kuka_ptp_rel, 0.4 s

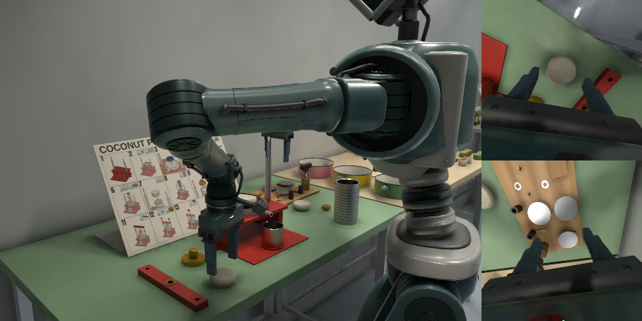R joints 81 69 -91 76 -91 80 -66, 476 -490 132, 0 0 -100, 96 -29 0, 70. L joints 91 44 -122 119 -106 62 -107, 356 177 55, 0 0 -100, 9 100 0, 75. Torso joints 438. Base. Camera -38 929 485, 41 -88 -24, -91 -42 0

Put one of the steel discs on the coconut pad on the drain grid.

R: PTP_REL {A1 -8.43, A2 -1.41, A3 -0.64, A4 -12.71, A5 3.40, A6 -8.86, A7 -8.90}
